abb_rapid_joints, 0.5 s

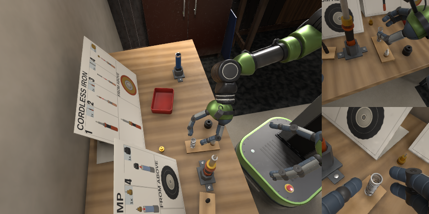R joints 15 -3 88 50 -73 19, 582 -234 81, 81 7 -58, 30 -90 31, 34, tips 0 -26 145, 12 26 146, -12 26 146. L joints -17 -9 104 63 -81 35, 459 -58 168, 55 -61 -57, -75 -66 0, 126, tips 0 75 145, 12 -74 147, -12 -74 147. Torso joints 716. Camera 786 -54 682, -23 -50 -84, -84 53 -9
T_ROB_R: MoveAbsJ [15.3,-3.4,88.4,49.6,-72.6,18.7], vmax, fine, tool0;
T_ROB_R: g_MoveTo 34.4;
T_ROB_R: Set_thumb [0.0,-25.6,144.9];
T_ROB_R: Set_index [11.5,25.8,146.0];
T_ROB_R: Set_middle [-11.5,25.8,146.0];
T_ROB_L: MoveAbsJ [-17.0,-9.1,104.4,62.5,-80.7,34.7], vmax, fine, tool0;
T_ROB_L: g_MoveTo 126.1;
T_ROB_L: Set_thumb [0.0,75.2,145.4];
T_ROB_L: Set_index [11.5,-74.1,146.5];
T_ROB_L: Set_middle [-11.5,-74.1,146.5];
Set_torso [715.8];

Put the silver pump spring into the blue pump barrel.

T_ROB_R: MoveAbsJ [14.4,-0.7,83.4,49.9,-70.5,17.5], vmax, fine, tool0;
T_ROB_R: g_MoveTo 35.9;
T_ROB_R: Set_thumb [0.0,-27.6,145.9];
T_ROB_R: Set_index [11.5,25.8,147.0];
T_ROB_R: Set_middle [-11.5,25.8,147.0];
